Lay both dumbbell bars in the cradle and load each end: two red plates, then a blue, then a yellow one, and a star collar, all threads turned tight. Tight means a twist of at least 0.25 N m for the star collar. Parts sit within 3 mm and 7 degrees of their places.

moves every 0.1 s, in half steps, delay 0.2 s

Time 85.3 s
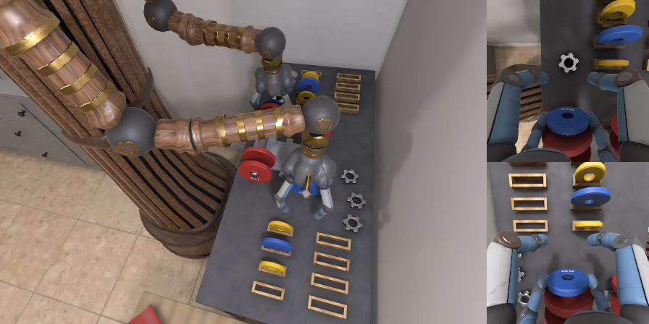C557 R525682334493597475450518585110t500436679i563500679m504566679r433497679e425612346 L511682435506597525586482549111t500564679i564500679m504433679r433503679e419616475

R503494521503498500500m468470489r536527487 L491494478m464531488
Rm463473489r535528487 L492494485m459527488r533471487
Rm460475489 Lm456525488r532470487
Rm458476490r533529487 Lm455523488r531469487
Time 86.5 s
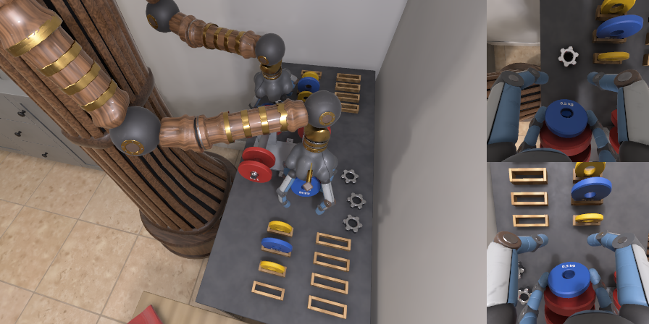C557 R526682337493596473450520585102t500436679i563500679m516558677r438495679e427611346 L510683431506596526585481549102t500564679i564500679m516442677r438504679e420616474

R495492510m457486493r530533487 L493492492m454514492r527466487
R494494502m457486493r529534487 L496494501m454514493
R491494492m458486493r528534487 L499494514m456517493r527468488
R488494484m460483493 L500496527m461523492r530472488
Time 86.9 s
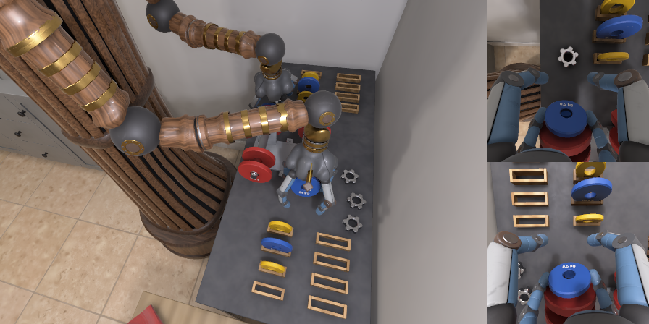C557 R526682336493596473450520584104t500436679i563500679m515560677r439496678e427611346 L510683431506596526585481549107t500564679i564500679m514437677r438502679e420616474

R487496477r529533488 L502500533m465528491
R490498474m470470491r530532488 L505502533m470534491r536476488
R493498480502500499500m474463491 L504502529m474540490r538477488
R495496488m475458490 L502502520m475544490r539477488
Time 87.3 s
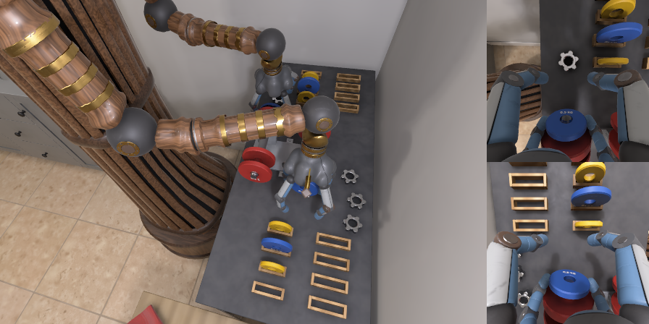C557 R524682333493596475450519584123t500436679i563500679m495579678r436499678e425612346 L511683435506597524585483549124t500564679i564500679m495421678r429495678e419615475

R497496497m481454490 Lm476547489r540478488
Rm484450489 Lm477550488r541479488
Rm486446488 Lm479553487r542480488
Rm488444487 Lm480554485r542479487
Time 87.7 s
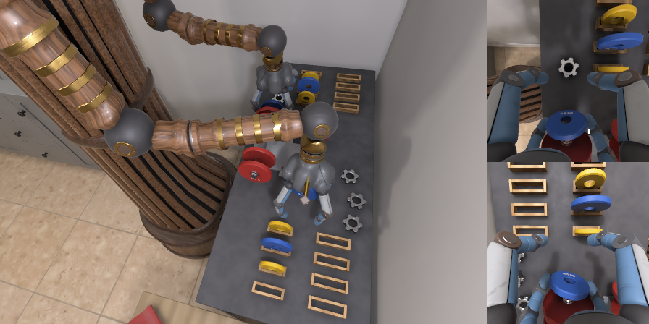C557 R523683329494597475450519584127t500436679i563500679m489583678r436499678e423612346 L512683439506597524586483549125t500564679i564500679m493419678r430496678e418615476

Rm488441486 Lm481555484r542477487
Rm487442484 L498496501m481555483
Rm485445484 Lm482554483r540472486
Rm482449484r533532488 Lm483553484r539471487
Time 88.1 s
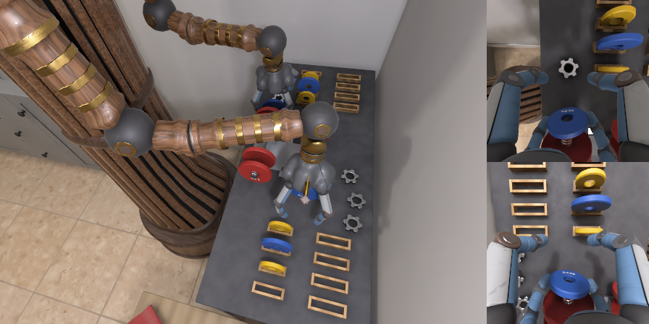C557 R523683329493596475450519584121t500436679i563500679m496576679r436498678e423612346 L512683439506597524586482549120t500564679i564500679m494424679r435504679e418615476

Rr536531488
Rr539531487 Lm484550484r536466487
Rr543528486 Lm485549484r535464487
Rm471464485r547524485 Lr534463487
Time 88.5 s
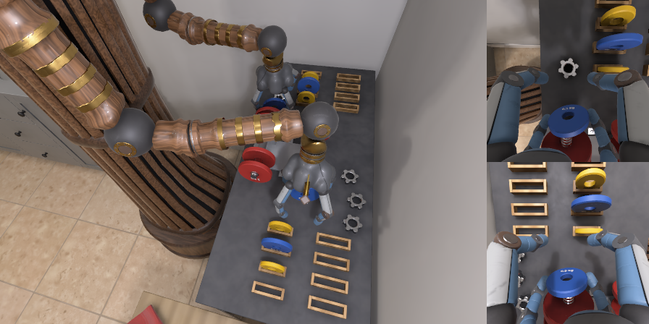C557 R524683329493597475450519584105t500436679i563500679m506561679r427501679e423612346 L512683439506597524586483549115t500564679i564500679m496430679r439511678e418615476

Rm465470486r550518485 Lm484548484r533463487
Rm459478489r552512485 Lm483547484r532463487
Rm454485492r554507485
Rm450491494r554504485 Lr531463487
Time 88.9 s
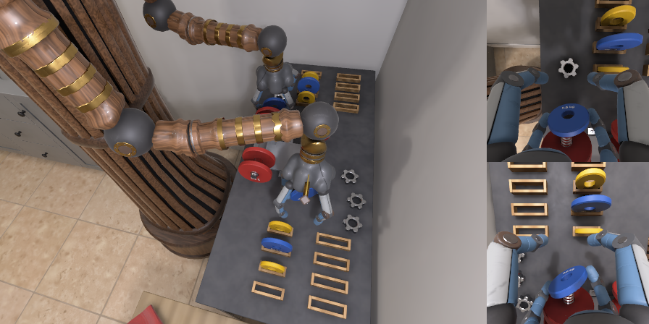C557 R523683329493597475450519584088t500436679i563500679m520544674r424517678e423612346 L512683439506597524586483549112t500564679i564500679m500432680r440511678e418615476

Rm449495495r554502485
Rm448497496r553501485 Lr530463487
Rm448497496r551501485
Rm448493495r547503485 Lr530463488
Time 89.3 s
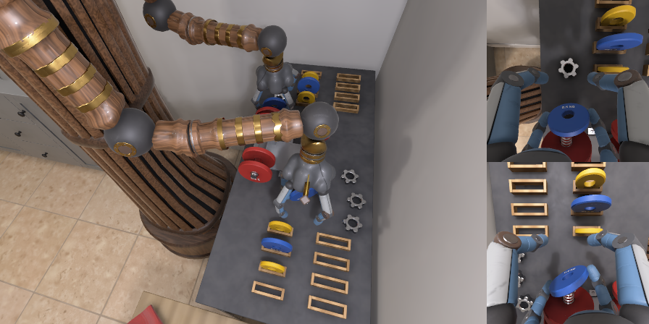C557 R523683329493597475450519584092t500436679i563500679m521548674r428515679e423612346 L512683439506597524586483549111t500564679i564500679m501434679r439511678e418615476

Rm449488494r543506485 Lm480543484
Rr538510486
Rm465472492r534516487
Rm478461492r526521490 Lm479541485
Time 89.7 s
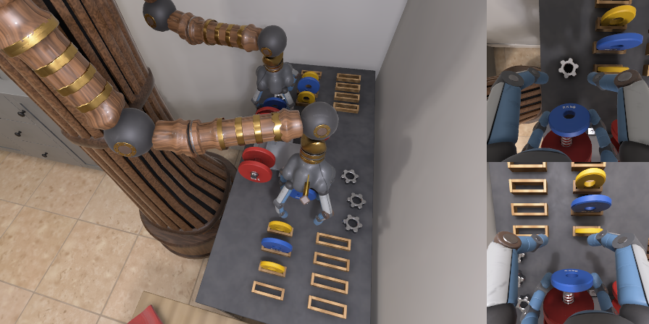C557 R523683329494597475450519584119t500436679i563500679m506574679r443497678e423612346 L512683439506597524586483549108t500564679i564500679m501436679r436511678e418615476

Rm489454492r514525493
Rm494449492r505527497
Rm498444491r499529499
Rm501441490r495531500 Lm478541485
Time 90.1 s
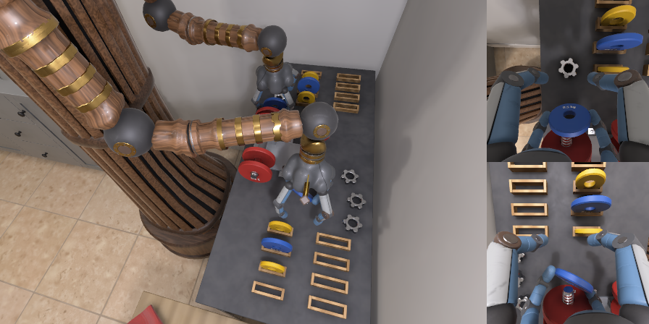C557 R523683329494597475449519584132t500436679i563500679m478587676r464489672e423612346 L512683439506597524586483549108t500564679i564500679m501437679r435511678e418615476

Rm503438488r495533499
Rm502438486r498535498 Lm478540485
Rm498444485r505536496 Lr534463487
Rm491454485r515536495 Lm477540485
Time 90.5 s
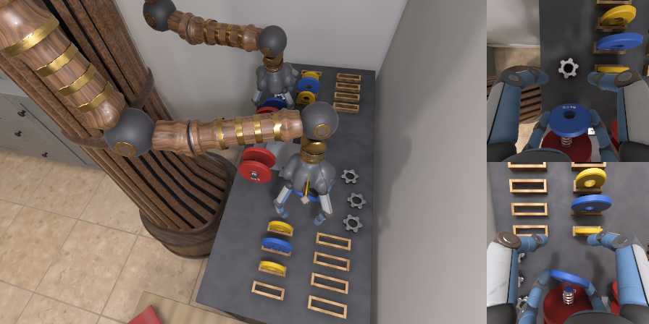C557 R524683329494597475449519584121t500436679i563500679m488577678r442489678e423612346 L512683439506597524586483549108t500564679i564500679m501437679r435511678e418615476

Rm486464486r528529493
Rm483476490r539523492
Rm478488494r547514493
Rm475497498r552507492 L499494498497502500500
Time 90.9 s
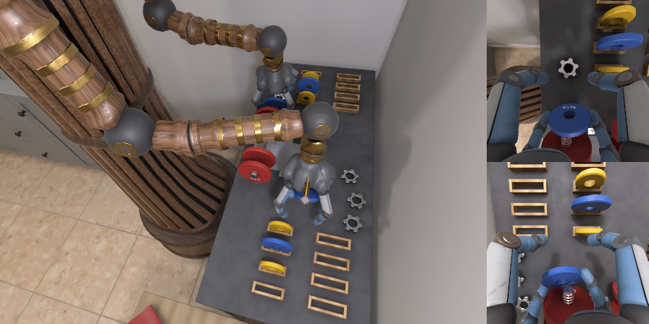C557 R523683329493597475450519584084t500436679i563500679m507540673r411515677e424612346 L512683439506597524586483549108t500564679i564500679m501437679r435511678e418615476

Rm473505501r556501492 L499494498496506501500
Rm471510502r560498490 L500494497493512501500m476539485r535463487
Rm470511501r563496488 L500494494493516501500
Rm468506499r563498487 L499494490493514501500
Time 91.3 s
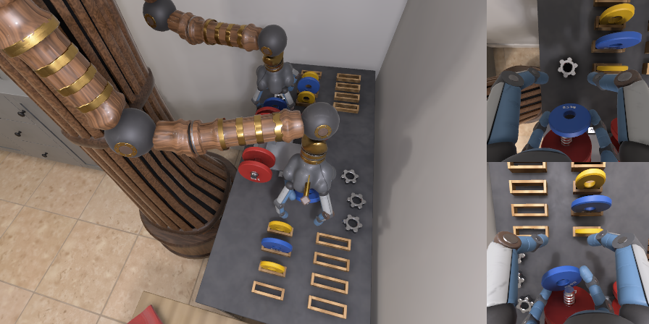C557 R524683329493596475450519585083t500436679i563500679m510538673r412522676e424612346 L512683439506597523587483547108t500564679i564500679m501437679r435511678e418615476

Rm467497497r557502486 L500494484493512501500
Rm468485495r546505486 L495494476493508501500
Rm474472494r534510487 L492494470
Rm480461494r521514491 L492496473m475539485
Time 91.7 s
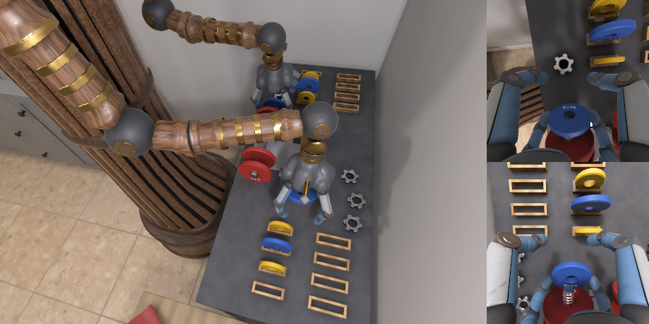C557 R523683330493596475450519584125t500436679i563500679m500581679r444499678e423612346 L513683437507598518591486538108t500564679i564500679m501437679r435511678e417615476

Rm488455494r509519496 L492496475
Rm494451493r500522499 Lm471534486r534463487
R499494498m498447492r494524502 Lm465530486
Rm501444491r490526503 Lm462527487
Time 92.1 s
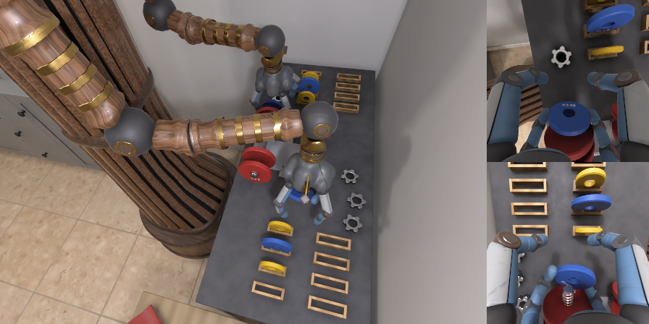C557 R523683330493596474449519584133t500436679i563500679m480588677r467490671e423612346 L512683433508598517592486537101t500564679i564500679m510444678r437511678e418615476

Rm503441489r490528502 Lm459525487
Rm501442487r495530499 Lm458523488
Rm497447486r504531497 Lm458521489
Rm495456486r515529495 Lm457519489r533466487
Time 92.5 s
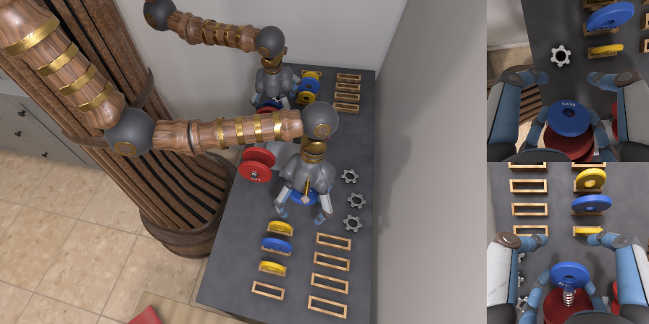C557 R524683330494596474449519584120t500436679i563500679m490575679r440489679e423612346 L512683432508598517592486537099t500564679i564500679m514446677r437509678e418615476

Rm490466488r527524495 Lm457518490r533466487
Rm487478491r536518495 Lm457517490r533466487
Rm482489496r542511495 Lm457516491
Rm479498499r546505494 Lm457515491
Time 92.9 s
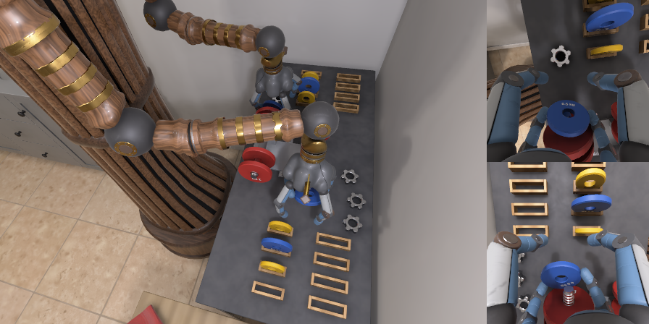C557 R524683330493596474450519584083t500436679i563500679m508539673r413511678e424612346 L512683432508598517592486537100t500564679i564500679m513444677r437507678e418615476

Rm477504501r550501493 Lm457515492r532466487
Rm475508501r553500491 Lm457514492
Rm473507500r555500489 Lm457516493r530466488
Rm471502499r554502488 Lm457516493
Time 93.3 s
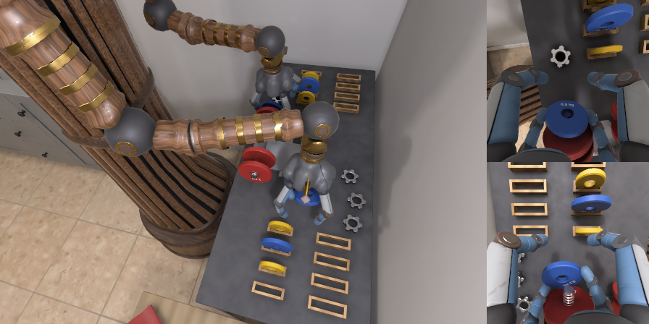C557 R524683330493596474450519584086t500436679i563500679m511542674r416514678e424612346 L512683432508598518592486537104t500564679i564500679m513440677r439506678e418615476

Rm471494498r549506487 Lr528466488
Rr541509487 Lm457517493r527466488
Rm477474495 L492494494r526466489
Rm483466494r521515491 L494494500r525466489
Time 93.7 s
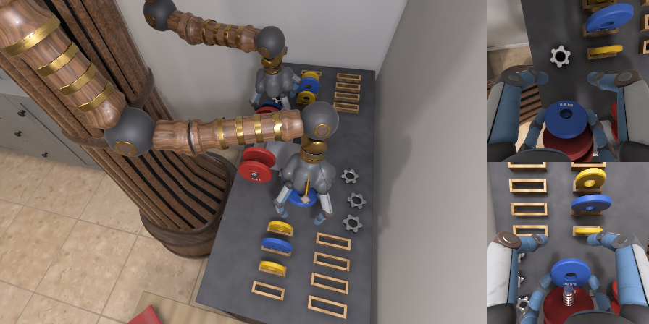C557 R524683330493596474450519584122t500436679i563500679m501578680r444496677e423612346 L512683432508598518592486537107t500564679i564500679m512437678r441506678e418615476

Rm484460493r512520495 L496496511r524466489
Rm490455492r504523498 L500496521r524466490
Rm493452491r499525500 L504498526m466527491r524466490
Rm496448490r496527500 L506498532m474537490r525466490
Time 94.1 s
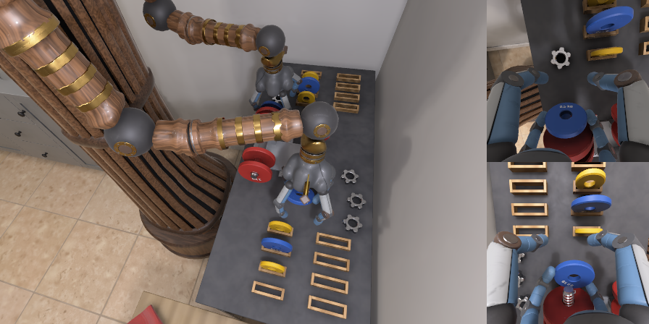C557 R523683329494596474450519584130t500436679i563500679m487585678r462490672e423612346 L512683434508598517592486537116t500564679i564500679m503428679r440505678e417615476

Rm498446489r497528499 L505498524m480543490r524466490
Rm498446488r501530498 L503498516m484547489
Rm495450487r508530497 Lm487550489r524466490
Rm494456487r517526496 L498496504m489553488
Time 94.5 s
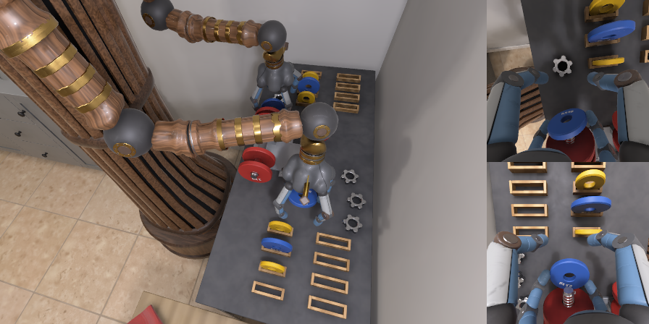C557 R523683329494596474450519584119t500436679i563500679m492575678r440490678e423612346 L513684439507598517592487537127t500564679i564500679m485417678r438505678e416615477

Rr527524494 Lm491556487r523466491
Rm486475491r535519494 Lm492558486
Rm484485494r540517493 Lm491558485
Rm481493497r544512492 Lm489554484r527465490
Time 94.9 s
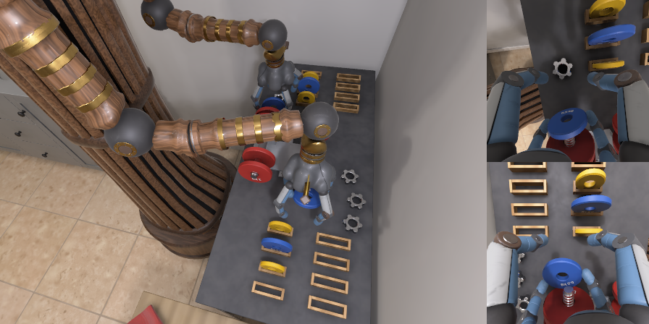C557 R524683329493596474450519584087t500436679i563500679m509543674r416508679e424612346 L514684440507598517592487537124t500564679i564500679m489420679r437505679e416615477

Rm478499499r547507491 Lm488549485
Rm476503501r551503491 Lm485543485r535466489
Rm473505501r553500490 Lm481537486r540471488
Rm472503499r553500488 Lm477530488r546479487
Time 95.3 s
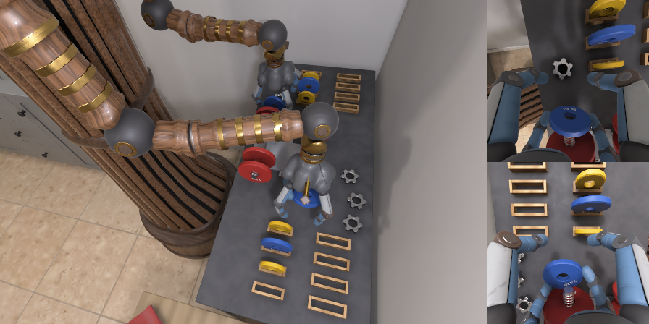C557 R523683329493596474450519584086t500436679i563500679m513542674r417517678e424612346 L514684440507598517592487537104t500564679i564500679m504441678r425499680e416615477

Rm470497498r551502486 Lm473521491r551487487
Rm470489496r545505486 Lm468513494r554493487
Rm472479495r538507487 Lm465506496r556498486
Rm474470494r528511490 Lm462502497r557500486
